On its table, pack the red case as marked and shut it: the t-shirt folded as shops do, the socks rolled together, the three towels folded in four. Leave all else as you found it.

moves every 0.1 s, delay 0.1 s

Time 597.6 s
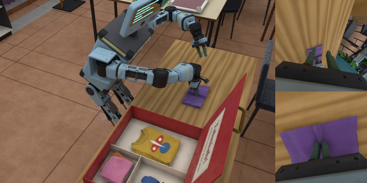C542 R603809580522597490457500410008e531739540 L619770637532582452563444447035e565730731

R500476500
R500473500
R500473500500501501500
R499474500
R499474500
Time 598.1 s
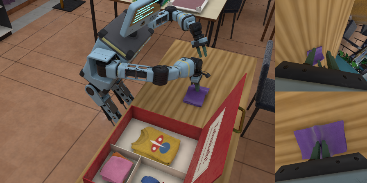C542 R603797580521597490456500410008e531733538 L619770637532582452563444447035e565730731

R498474499
R498474498
R497474497
R496474498
R495474497
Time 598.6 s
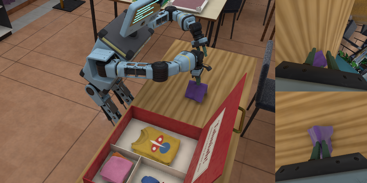C542 R602783579521597489456500410008e530725537 L619770637532582452563444447035e565730731

R495475497
R496480497
R497487498
R498493499
hold
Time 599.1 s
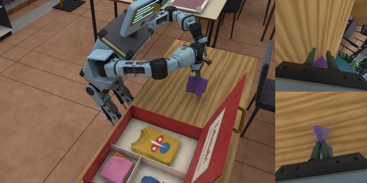C542 R600771578521597489456500410008e528718534 L619770637532582452563444447035e565730731

hold
hold
hold
hold
hold
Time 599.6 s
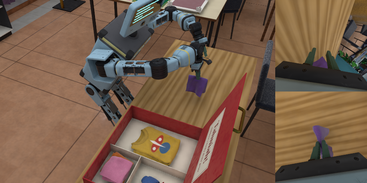C542 R600770578521597489456500410008e528718534 L619770637532582452563444447035e565730731

hold
hold
hold
hold
hold
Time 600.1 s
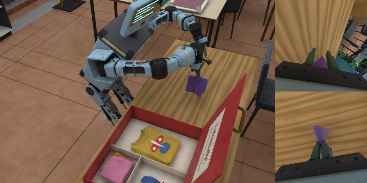C542 R600770578521597489456500410008e528718534 L619770637532582452563444447035e565730731

hold
hold
hold
hold
hold
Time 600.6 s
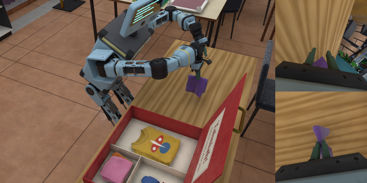C542 R600770578521597489456500410008e528718534 L619770637532582452563444447035e565730731

hold
hold
hold
hold
hold
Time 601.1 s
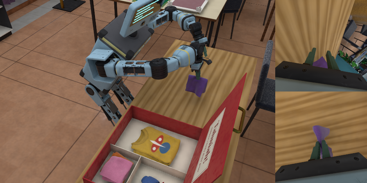C542 R600770578521597489456500410008e528718534 L619770637532582452563444447035e565730731

hold
R496492495
R490484490
R483474483
R477468478500500500500
R473469475
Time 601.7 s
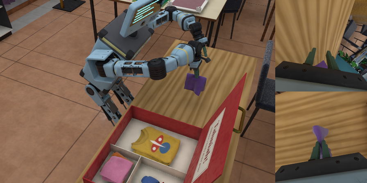C542 R594762572522597489456500410008e525714528 L619770637532582452563444447035e565730731

R471475473500500500500
R470480472
R468484472499500501500
R465486471e471491470
R464487470e468492470
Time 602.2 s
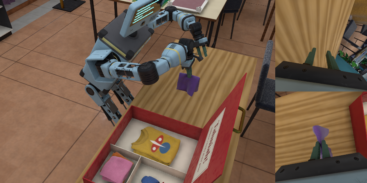C542 R578750556522597489456500410008e512707510 L619770637532582452563444447035e565730731

R463489469499500502500e467496471
R462491468e465498472
R462492468e463501473
R463494468499500501500e461502475
R464497467
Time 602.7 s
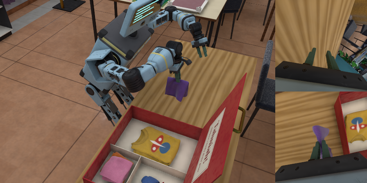C542 R558744538521597487457498410008e493705494 L619770637532582452563444447035e565730731

R465499466
R466500466499500502500
R466501466
R466501467
R466501466499500501500e455510489
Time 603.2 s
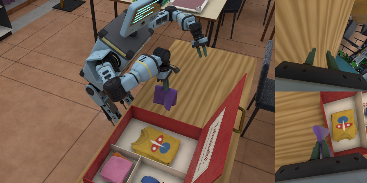C542 R540744519520597486457496410008e471710482 L619770637532582452563444447035e565730731

R466500466
R467500466499500501500
R467501465
R468501464499500501500
R468501465
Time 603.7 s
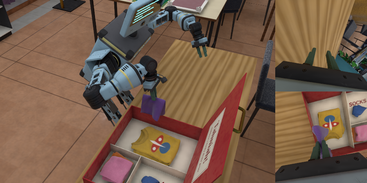C542 R522744498520597484457494410008e447718477 L619770637532582452563444447035e565730731

R468501465499500501500
R469501464
R470501463499501501500
R471502462
R471502462498500501500
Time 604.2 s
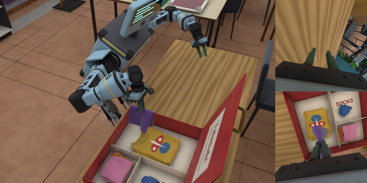C542 R505744477518597482457492410008e427726479 L619770637532582452563444447035e565730731

R472501462
R473502462498500501500
R474503461498500501500
R474503461498500501500
R474504461497500501500
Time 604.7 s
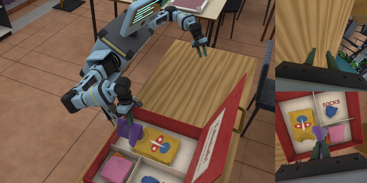C542 R490746455517596480457488410008e416731483 L619770637532582452563444447035e565730731

R474506460e492507504 Le499500500
R474506460498500501500
R475506460497500501500
R476507459
R477507461497501501500
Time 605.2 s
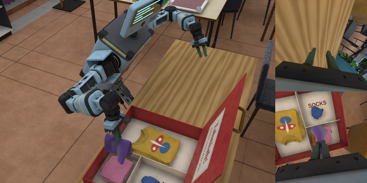C542 R476749432515596476458484411008e412734485 L619770637532582452563444447035e565730731

R482505468
R489503478
R495502489
hold
R500499500499500500500
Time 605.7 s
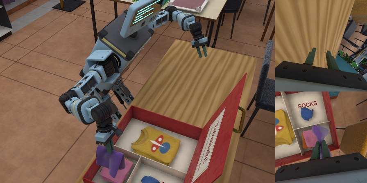C542 R469751419514595474457482411008e413733484 L619770637532582452563444447035e565730731

hold
R501500500
hold
hold
hold
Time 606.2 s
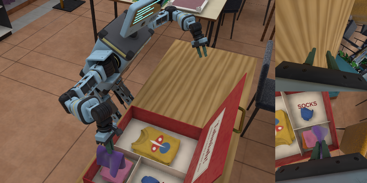C542 R469751420514595473457482412008e412733484 L619770637532582452563444447035e565730731

hold
hold
hold
hold
hold
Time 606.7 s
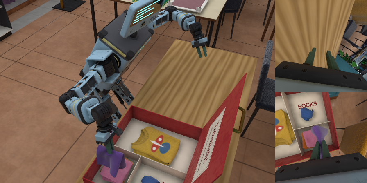C542 R469751420514595473457482412008e412733484 L619770637532582452563444447035e565730731

hold
hold
hold
hold
hold
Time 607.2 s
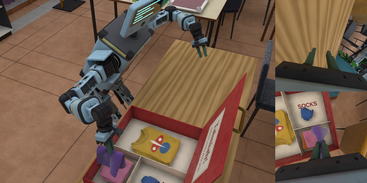C542 R469751420514595473457482412008e412733484 L619770637532582452563444447035e565730731

hold
hold
hold
hold
hold
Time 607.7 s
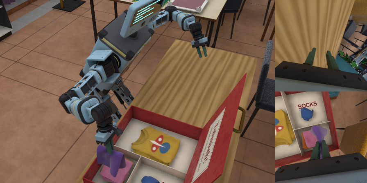C542 R469751420514595473457482412008e412733484 L619770637532582452563444447035e565730731

hold
hold
hold
hold
hold
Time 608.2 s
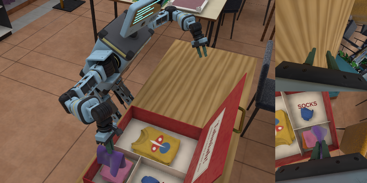C542 R469751420514595473457482412008e412733484 L619770637532582452563444447035e565730731

hold
hold
hold
hold
hold
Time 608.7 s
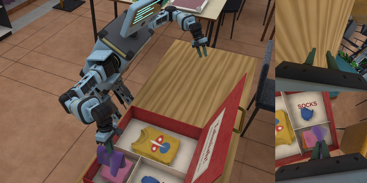C542 R469751420514595473457482412008e412733484 L619770637532582452563444447035e565730731

hold
hold
hold
hold
hold
hold
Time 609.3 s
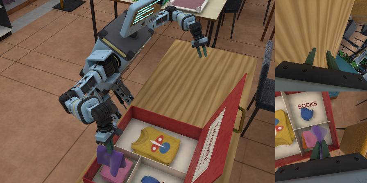C542 R469751420514595473457482412008e412733484 L619770637532582452563444447035e565730731

hold
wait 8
R498503498498500500500
R497507495497499500500
R495512492495499499500
R493515489494499498500
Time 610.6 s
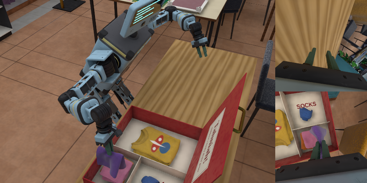C542 R469753418515594470458479412008e411734485 L619770637532582452563444447035e565730731

R492515488494499499500
R492514486494499499500
R492514484494499499500
R490513482494500499500
R492512485494500500500
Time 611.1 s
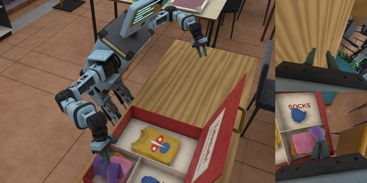C542 R464762410518590461459471414008e406735488 L619770637532582452563444447035e565730731

R495514490495499500500
R498517497496499500500
R500520502
R503519506
R504517509
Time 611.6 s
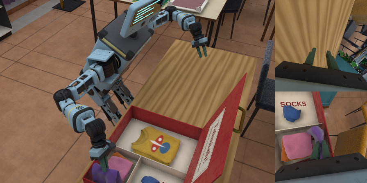C542 R463771407518588455460465415008e403736490 L619770637532582452563444447035e565730731

R506515511e495504503
R507514514e494504504
R508512516e494502504
R508511517e494501504
R509512517e495502502
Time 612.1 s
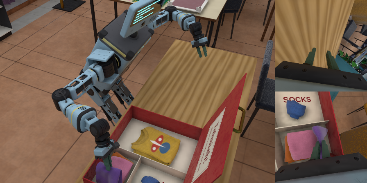C542 R466779415518587455460465415008e400737492 L619770637532582452563444447035e565730731

R509511517501501500500
R508511516
R508511516501500499500
R508510517502500499500
R508510517
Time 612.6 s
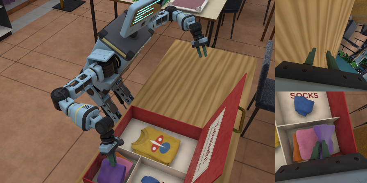C542 R471785424519588457459467415008e398738494 L619770637532582452563444447035e565730731

R508510516502500499500
R509510516503500499500
R509510516504500498500e499502500
R508511516504500498500e498503501
R508510517504500498500e499502500
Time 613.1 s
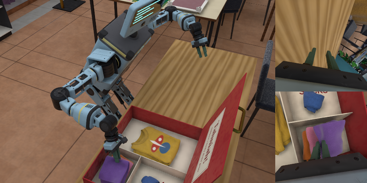C542 R475791433521590461458472413008e397738494 L619770637532582452563444447035e565730731

R508509517504500498500e499501501
R507506514504500498500
R505504509503500498500
R503502505
hold
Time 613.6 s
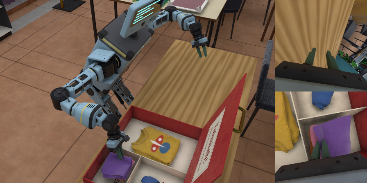C542 R479794440524591466458479412008e397738495 L619770637532582452563444447035e565730731

hold
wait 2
R500500500501500500510
R500500501501500500518
R500499501
R500498501500500500508
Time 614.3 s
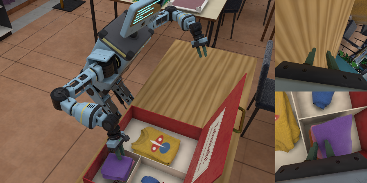C542 R479794441524591467458479412026e397738495 L619770637532582452563444447035e565730731

R501498501
R501497501
R501494501
R500492502
R499487503
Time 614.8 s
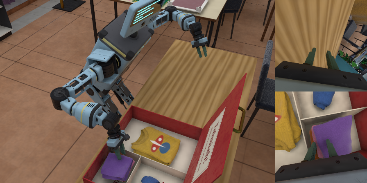C542 R479793441524591467458479412034e397738495 L619770637532582452563444447035e565730731

R499481504
R499474503
R498469501e499502500
R498467499e502504498
R498468497
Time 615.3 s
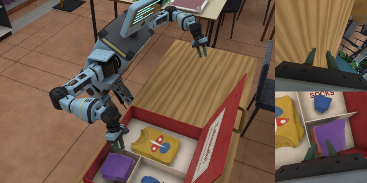C542 R478781443524591467457479412034e396738496 L619770637532582452563444447035e565730731

R499474496
R499482496
R499491497
R499497499
hold
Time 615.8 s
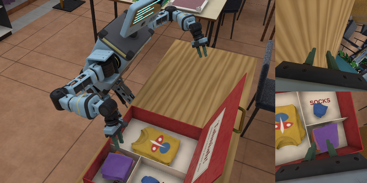C542 R477768441524591467457479412034e397738494 L619770637532582452563444447035e565730731

hold
B500500499
B501497492
B504491478
B506485462
B508480448
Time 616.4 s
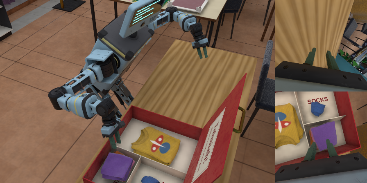C542 R472768440523591466455479413034e393738494 L619770631530581450562444445035e568730726

B509477439
B510475434
B510474432
B509475435
B508478442
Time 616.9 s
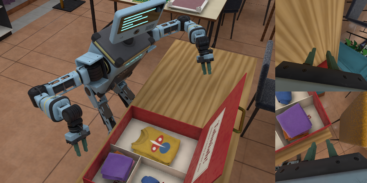C542 R427768428514591462436479426034e363738500 L615770581518582445547444432035e587730685

B507482452
B505487465
B503493480
hold
hold
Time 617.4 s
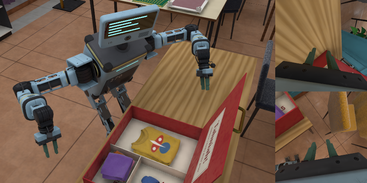C542 R394768427508591460425480437034e344738509 L604770547509582443535444425035e594730655

hold
hold
hold
hold
hold
